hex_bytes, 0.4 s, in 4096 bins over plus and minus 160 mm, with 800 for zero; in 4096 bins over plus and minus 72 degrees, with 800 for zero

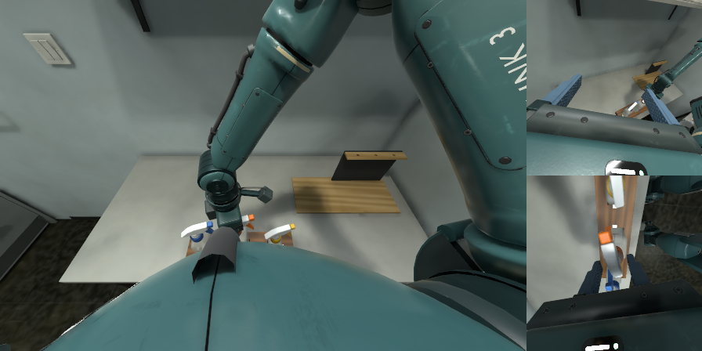R -79 432 200, -1 100 0, 28 0 -96, 45. L -452 38 153, 49 42 76, 83 1 -55, 110. Base. Head -11 50. Camera 657, 0 76 65, 100 0 0

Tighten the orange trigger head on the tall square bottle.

80381E686800800800981800800800800800800000800800800800800
